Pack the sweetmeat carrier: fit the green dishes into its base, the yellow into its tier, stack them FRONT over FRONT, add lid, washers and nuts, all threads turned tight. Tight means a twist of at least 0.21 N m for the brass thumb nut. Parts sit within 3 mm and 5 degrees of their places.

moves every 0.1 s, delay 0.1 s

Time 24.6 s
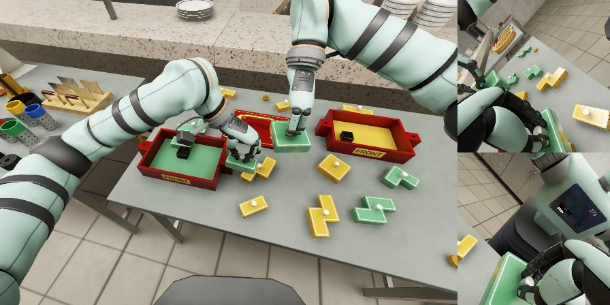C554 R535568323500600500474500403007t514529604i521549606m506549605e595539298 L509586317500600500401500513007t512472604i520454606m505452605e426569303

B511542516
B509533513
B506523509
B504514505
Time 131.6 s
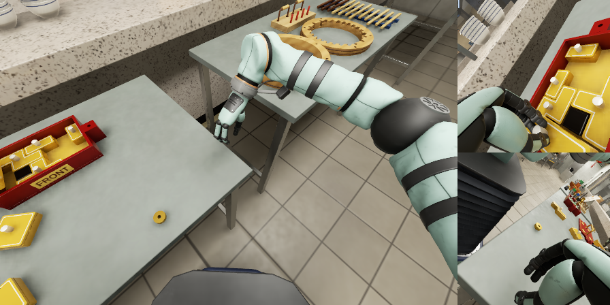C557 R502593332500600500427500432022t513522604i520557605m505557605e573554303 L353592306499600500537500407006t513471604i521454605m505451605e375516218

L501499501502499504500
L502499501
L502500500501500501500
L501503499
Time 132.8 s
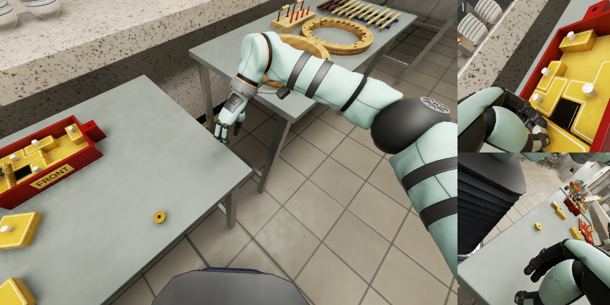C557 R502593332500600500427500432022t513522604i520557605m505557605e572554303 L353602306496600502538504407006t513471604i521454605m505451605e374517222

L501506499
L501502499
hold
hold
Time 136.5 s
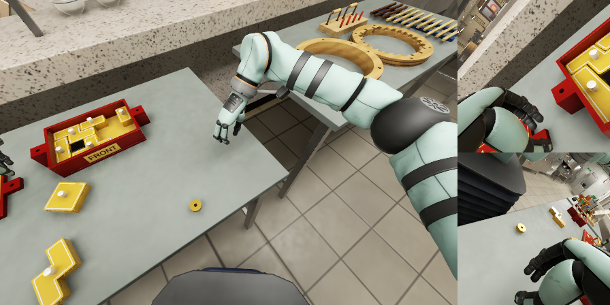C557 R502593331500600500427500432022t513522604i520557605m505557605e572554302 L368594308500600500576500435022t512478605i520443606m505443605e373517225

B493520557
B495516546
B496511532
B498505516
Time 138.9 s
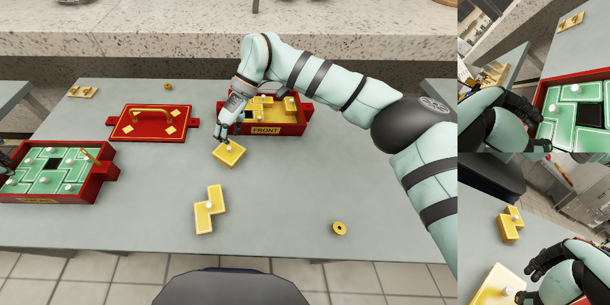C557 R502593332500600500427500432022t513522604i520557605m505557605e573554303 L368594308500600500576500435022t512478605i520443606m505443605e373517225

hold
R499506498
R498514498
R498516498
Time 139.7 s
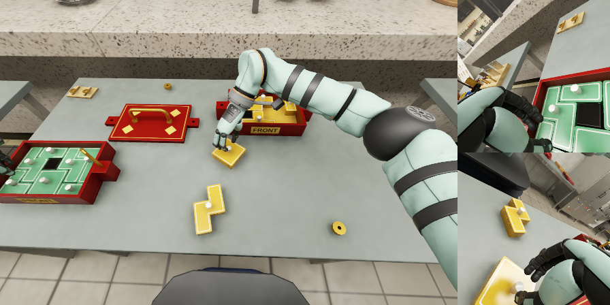C557 R501601331500600500427500432022t513522604i520557605m505557605e571558302 L368593308500600500576500435022t512478605i520443606m505443605e373517225

hold
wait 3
R502498498
hold
R501499499
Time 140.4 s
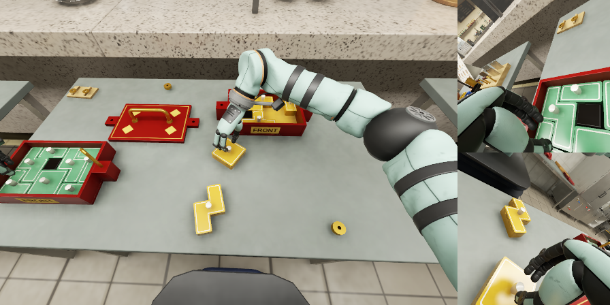C557 R501601331500600500427500432022t513522604i520557605m505557605e572558302 L368593308500600500576500435022t512478605i520443606m505443605e373517225

hold
R501499499
R501503499
R500509499
R500511499
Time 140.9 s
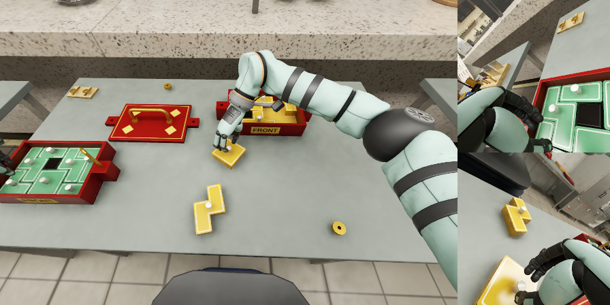C557 R501603331500600500427500432022t513522604i520557605m505557605e571558302 L368593308500600500576500435022t512478605i520443606m505443605e373517225

R501509498
R501504498
R501500499
Rt500503500i500497500m500497500
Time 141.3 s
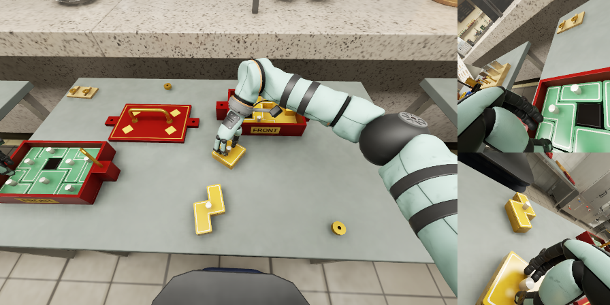C557 R501607331500600500427500432022t513522604i520557605m505557605e571561302 L368593308500600500576500435022t512478605i520443606m505443605e373517225

Rt500505500i500495500m500495500
Ri500495500m500495500
Rt500504500i500494500m500495500
Rt500503500i500494500m500495500
Rt500503500i500494500m500495500
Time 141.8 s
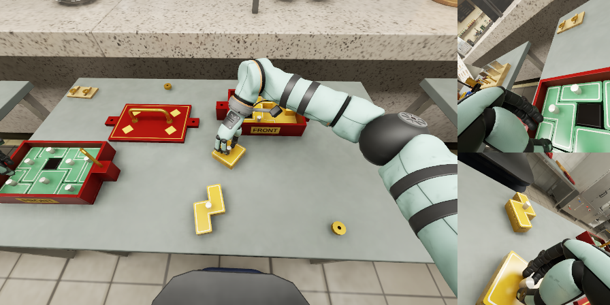C557 R501607331500600500427500432012t513527604i520551606m505551605e571561302 L368593308500600500576500435022t512478605i520443606m505443605e373517225

Rt500500501i500499499m500495499
Rt500502499i500498499m500499499
Rt501507498i499496499m500498499
Rt501506498i499497499m500499499
Ri499497499m500498499
hold
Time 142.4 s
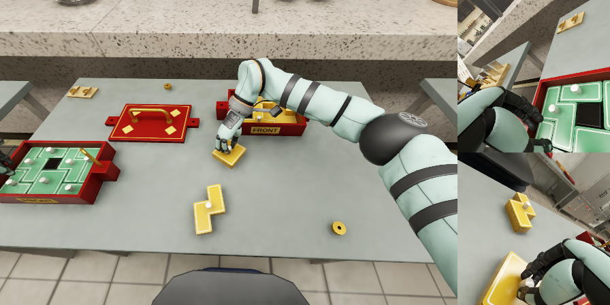C557 R501607331500600500427500432008t513528604i520548606m505548605e571561302 L368593308500600500576500435022t512478605i520443606m505443605e373517225

Rt500505499
hold
hold
R502490499t501506498
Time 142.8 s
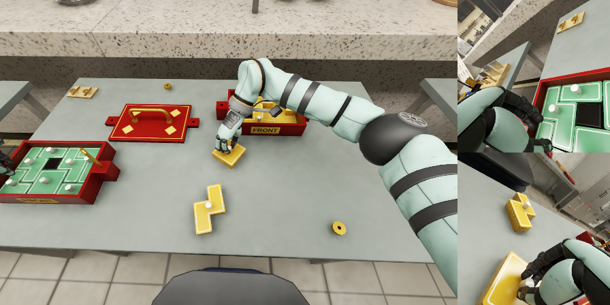C557 R501607331500600500427500432008t513528605i520548605m505548605e571561302 L368593308500600500576500435022t512478605i520443606m505443605e373517225

R504479501500501500500
R510467505500505500500
R518459509500510500500i500496499m500497499
R530461517500517500500t500507498
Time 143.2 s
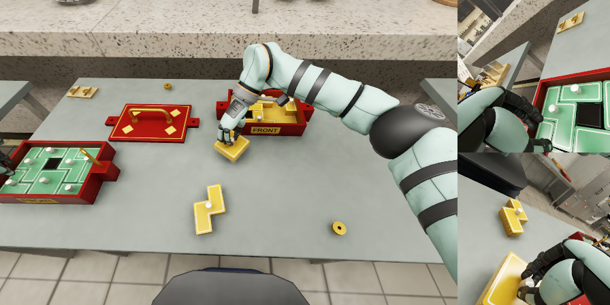C557 R504596333500600500423500436008t513528604i520548606m505548605e573556302 L368593308500600500576500435022t512478605i520443606m505443605e373517225

R541469524500523500500
R548481528500526500500
R551492530500528500500t501507498
R552499531500529500500
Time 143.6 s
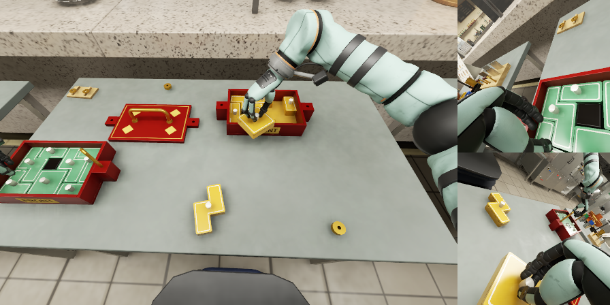C557 R522586345500600500405500468007t513528604i521547606m506548606e586551299 L368593308500600500576500435022t512478605i520443606m505443605e373517225

R550503530500528500500
R544506526501525500500
R536509521501521500500
R526510515501515499500
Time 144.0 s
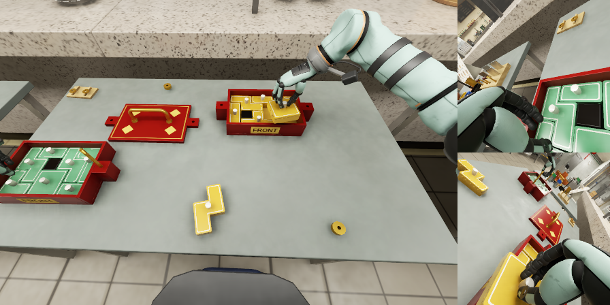C557 R544589359500600500401500511007t513528604i521547606m506548606e599553293 L368593308500600500576500435022t512478605i520443606m505443605e373517225

R516508509500509499500
R508504503500504500500
hold
hold
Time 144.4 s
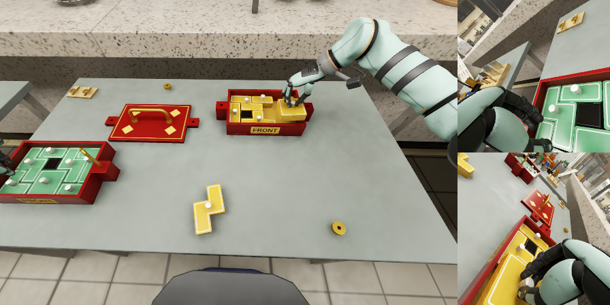C557 R549592361500600500402500520007t513528604i521547606m506548606e600554292 L368593308500600500576500435022t512478605i520443606m505443605e373517225

hold
hold
hold
R500499500501502502500
R499499501501504504500
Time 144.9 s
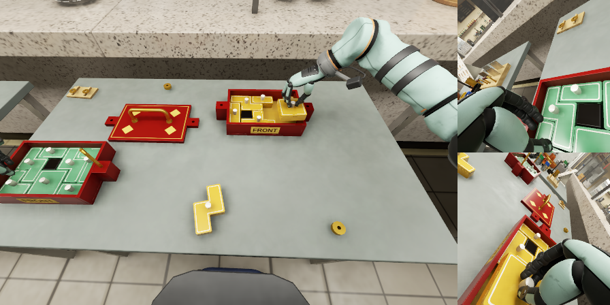C557 R549591361500600500402500520007t513528604i521547606m506548606e600554292 L368593308500600500576500435022t512478605i520443606m505443605e373517225

R500500500500502504500
R500501498
R500503498
R501505499
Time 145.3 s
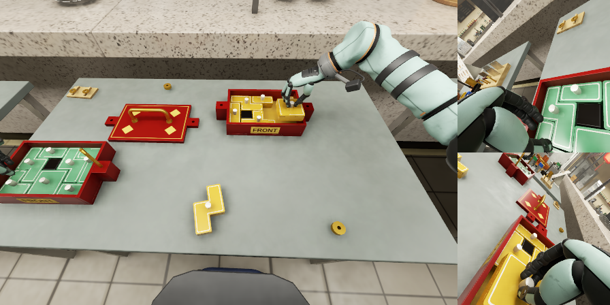C557 R548592362495600500403496523007t513528604i521547606m506548606e600556291 L368593308500600500576500435022t512478605i520443606m505443605e373517225

R502507498
R502509496t502507499m499496498
R502510497
R501511498
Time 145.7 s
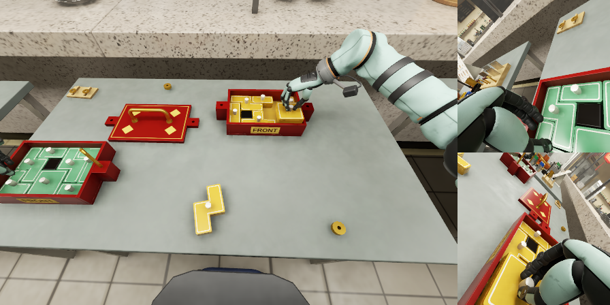C557 R548596361496600500403496523007t513528604i521547606m505548606e601558291 L368593308500600500576500435022t512478605i520443606m505443605e373517225

R500512499
R501512499e495511500
R501510499
R500508498
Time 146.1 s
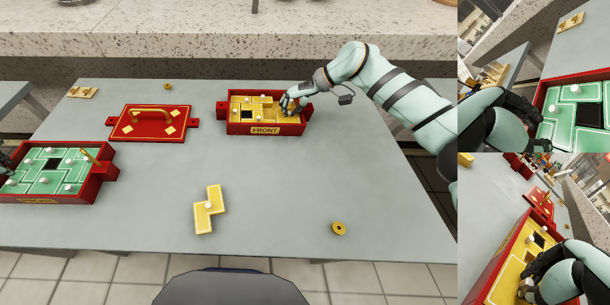C557 R549602361496600500403496523007t514529605i521547606m505548605e600562290 L368593308500600500576500435022t512478605i520443606m505443605e373517225

hold
hold
hold
R502497498500499499500
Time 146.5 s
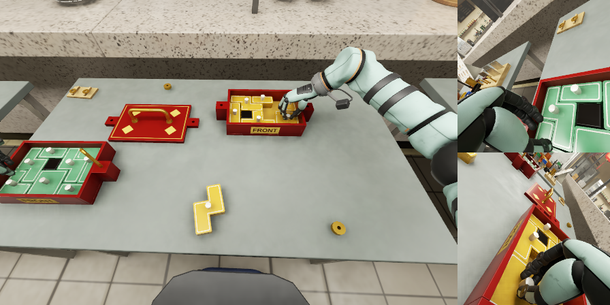C557 R548605361496600500403496523007t514529605i521547606m505548605e600563290 L368593308500600500576500435022t512478605i520443606m505443605e373517225

R502496498500498498500
R501497498
R501499498
hold
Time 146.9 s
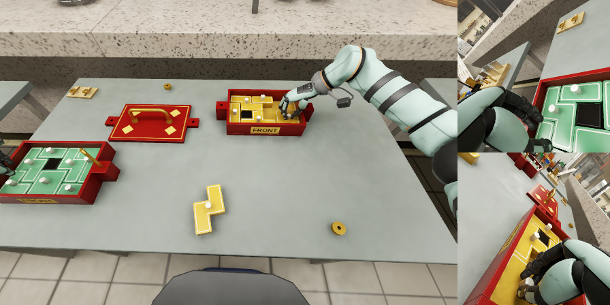C557 R549604361497600500402497521007t514529605i521547606m505548605e600562291 L368593308500600500576500435022t512478605i520443606m505443605e373517225

hold
hold
Rt500503499i499498499m500498499 L509498503500502500500
Rt500499500i500499500m500499500 L519497508500504500500
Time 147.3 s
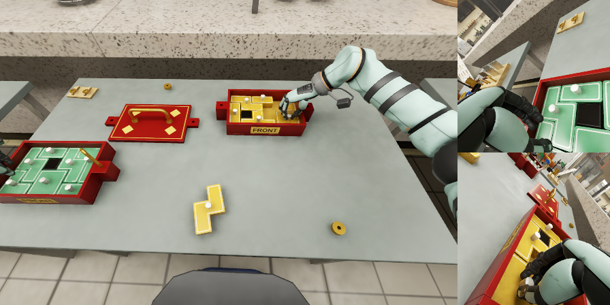C557 R549604361497600500402497521007t514529605i521547606m505548605e600562291 L368593308500600500576500435022t512478605i520443606m505443605e373517225

Ri500501500m500501500 L531496514500506500500
R500497499t500499500i500502500m500502500 L541495520500508500500
R500489499t500498500i500503500m500503500 L549495524500510500500
R499481496500499500500t500497500i500503500m500503500 L554495526500511500500
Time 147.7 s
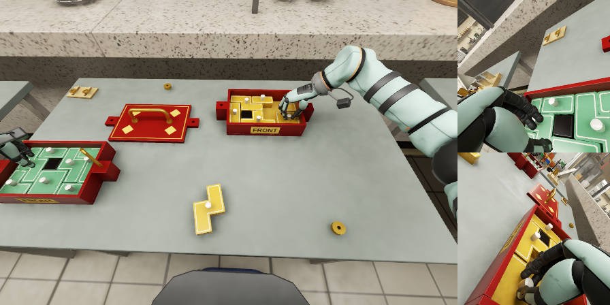C557 R549604361497600500402497521010t513527605i521549606m505549605e600562291 L380593315500600500570500428022t512478605i520443606m505443605e372519233

R488481484500493500500t500496500i500506500m500504500 L556495526500511500500
R476485470500487500500t500500499i499503500m500501500 L555495526501511500500
R468489460500483500500t500498500i499505500m500504500 L555496527501511499500
R463492453500480500500t500498500 L555496527500511499500e515510550
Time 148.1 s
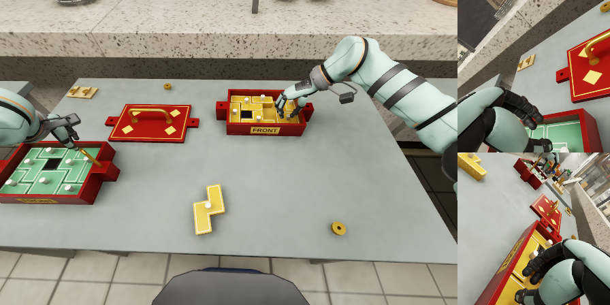C557 R543597354498600500401498511017t513524605i521554606m505553605e601560290 L404591326499600500557500418022t512478605i520443606m505443605e372525251

R460494451500479500500 L555497526500512500500
R460495451500478500500 L555498527501512500500
R460496451500478500500 L555499527501511499500
R459497451500479500500 L555498526501511499500
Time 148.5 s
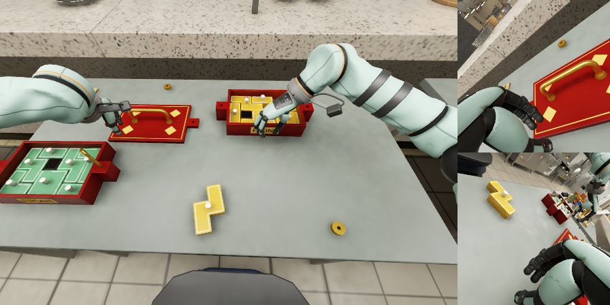C557 R526595334499600501402499480022t513522605i520557606m505556605e600560290 L429591339499600499541500409022t512478605i520443606m505443605e380530273

R459499451499479500500 L555498526501511500500
R460501450499478500500 L555499527501511500500
R460504451500478500500 L555500527501511499500e540508534
R460507452500479500500 L554501527501511499500
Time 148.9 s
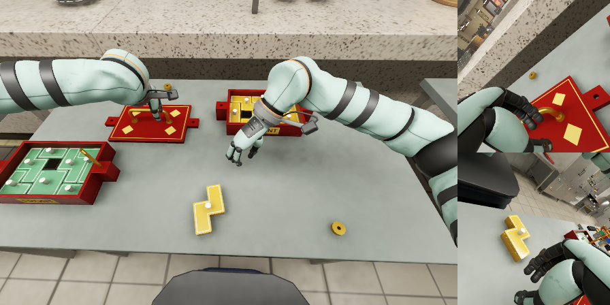C557 R506595310499600501416500446022t513522605i520557606m505556605e588562296 L456591353499600499523500403022t512478605i520443606m505443605e400535294

R464509456499481500500 L554501527501512500500
R469510462499484500500 L553502526501512500500
R477508472500488500500 L550503524501510499500
R486505481500492501500 L544503522501509499500
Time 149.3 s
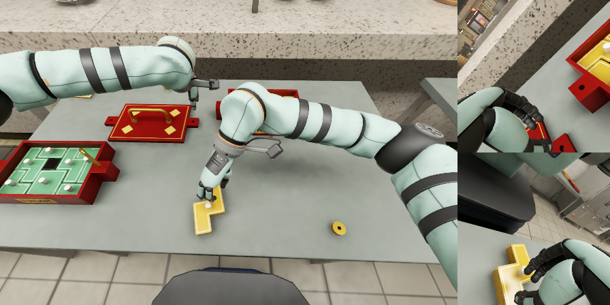C557 R492599294500600500432500427022t513522605i520557606m505556605e577565299 L477592364499600499508499400022t512478605i520443606m505443605e415538303

R494502490500496501500 L533502517501507499500
R498500496 L521501511501504499500
L510500505501502500500
L502499500501501500500
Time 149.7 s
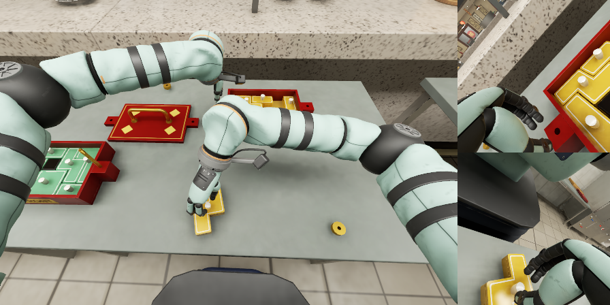C557 R488601289500600500438500422022t513522605i520557606m505556605e572566300 L493593372500600499497499400022t512478605i520443606m505443605e430542307

L499498499
hold
hold
R501504500
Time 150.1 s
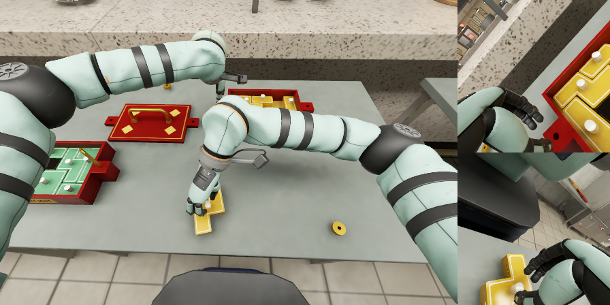C557 R488601289500600500437500422022t513522605i520557606m505556605e572566300 L494593372500600500497500400022t512478605i520443606m505443605e430542307

R501509500
R500511499
R500509499500500499500
R500505499
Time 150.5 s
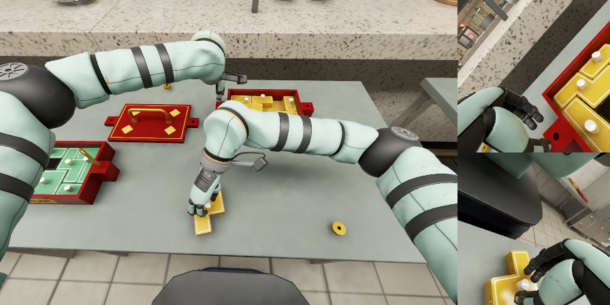C557 R488605289499600500437500422022t513522605i520557606m505556605e572568299 L493593372500600500497500400022t512478605i520443606m505443605e430542307

R500501499500500500500
hold
Rt500504500i500496500m500497500
Rt500506500i500493500m500495500
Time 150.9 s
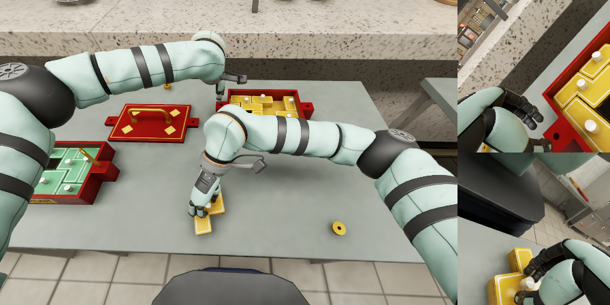C557 R488607289500600500437500422022t513522605i520557606m505556605e572568299 L493593372500600500497500400022t512478605i520443606m505443605e430542307

Rt500506500m500495500
Rt500506500i500493500m501494500
Rt500505500i500493500m501494500
Rt500501500i500496500m500494500
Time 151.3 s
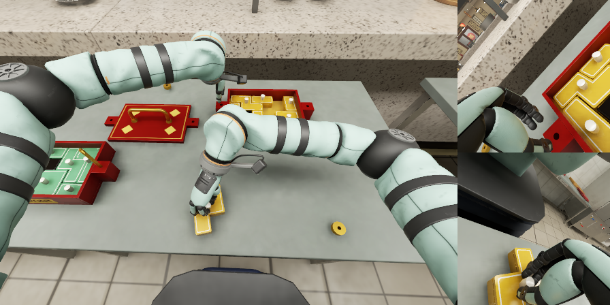C557 R488607289500600500437500422009t513528605i520550606m505550606e572568299 L493593372500600500497500400022t512478605i520443606m505443605e430542307

Rt500505498i499497498m500498498
Rt501510497i499496498m499498498
Ri499497498
hold
Rt501508498
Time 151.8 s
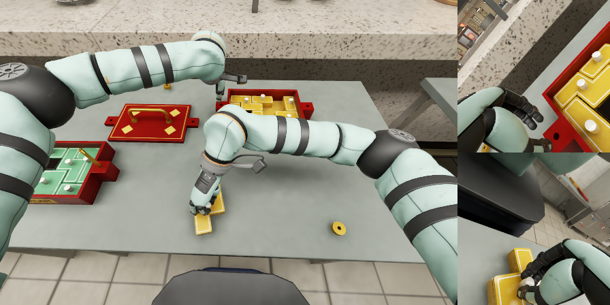C557 R488607289500600500437500422007t513529605i520549606m505549605e572568299 L493593372500600500497500400022t512478605i520443606m505443605e430542307

hold
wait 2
L495497495500504500500
R500497499 L488496489500510500500
R501490501500498500500 L480495483500516500500
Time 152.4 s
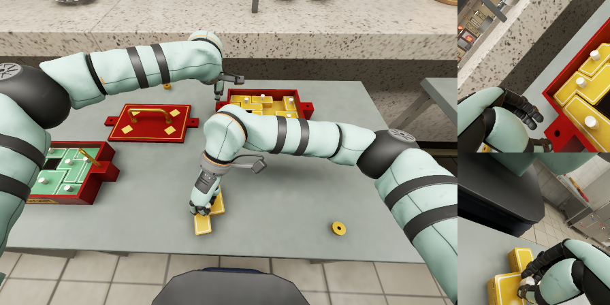C557 R488607289500600500437500422007t513529605i520549606m505549605e572568299 L492593371500600500492500400022t512478605i520443606m505443605e428542307

R503483504500494500500 L473493478500522500500
R509482514500485500500 L466494472500529500500
R515483524500476500500 L462497469499533500500
R519482531500469500500 L464500471499530500500e456501473
